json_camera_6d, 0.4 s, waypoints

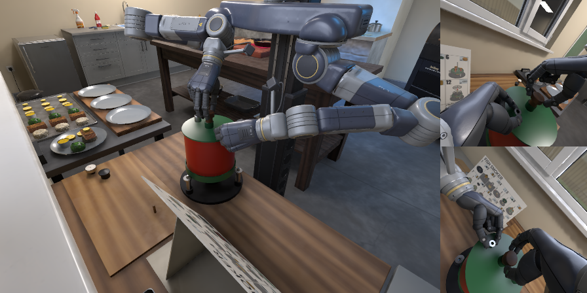R -35 -104 689, 0 83 57, -44 51 -74, 32, tips 16 22 124, 24 70 125, 7 69 125, -10 42 56, -22 42 51. L 4 -45 672, -38 -2 92, 90 -25 37, 5, tips 16 -31 124, 16 -57 125, 7 -45 63, -10 -43 56, -22 -42 51. Base. Camera 582, 0 -83 -56
{"right": {"position": [-0.035, -0.104, 0.689], "rotation": [0.900, 0.249, -0.358, -0.435, 0.508, -0.744], "gripper": 0.032, "thumb": [0.016, 0.022, 0.124], "index": [0.024, 0.070, 0.125], "middle": [0.007, 0.069, 0.125], "ring": [-0.010, 0.042, 0.056], "little": [-0.022, 0.042, 0.051]}, "left": {"position": [0.004, -0.045, 0.672], "rotation": [-0.226, -0.968, -0.113, 0.895, -0.252, 0.367], "gripper": 0.005, "thumb": [0.016, -0.031, 0.124], "index": [0.016, -0.057, 0.125], "middle": [0.007, -0.045, 0.063], "ring": [-0.010, -0.043, 0.056], "little": [-0.022, -0.042, 0.051]}, "base": [0.000, 0.000, 0.000]}

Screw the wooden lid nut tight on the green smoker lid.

{"right": {"position": [-0.035, -0.104, 0.690], "rotation": [0.951, -0.174, 0.256, 0.310, 0.531, -0.788], "gripper": 0.038, "thumb": [0.016, 0.020, 0.124], "index": [0.024, 0.074, 0.125], "middle": [0.007, 0.074, 0.125], "ring": [-0.010, 0.041, 0.063], "little": [-0.022, 0.040, 0.055]}, "left": {"position": [0.003, -0.045, 0.673], "rotation": [-0.227, -0.967, -0.113, 0.895, -0.253, 0.368], "gripper": 0.000, "thumb": [0.016, -0.046, 0.119], "index": [0.018, -0.043, 0.120], "middle": [0.007, -0.046, 0.063], "ring": [-0.010, -0.043, 0.056], "little": [-0.021, -0.042, 0.051]}, "base": [0.000, 0.000, 0.000]}
